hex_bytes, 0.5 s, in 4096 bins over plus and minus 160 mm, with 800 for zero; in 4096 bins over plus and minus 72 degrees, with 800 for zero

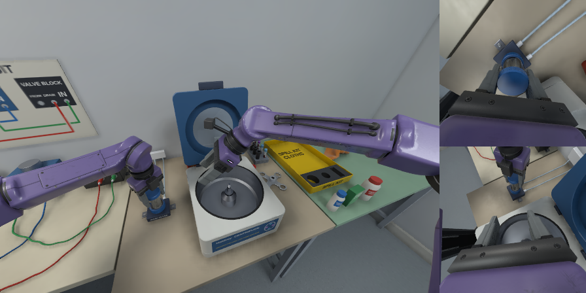R -46 320 323, -65 76 -1, -4 -2 100, 60. L -244 463 337, 0 100 0, 54 0 84, 53. Base. Camera 554, 0 57 82, 100 0 0

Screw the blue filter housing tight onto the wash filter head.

8008008008008008005CF8018028048007FCE88898800800800
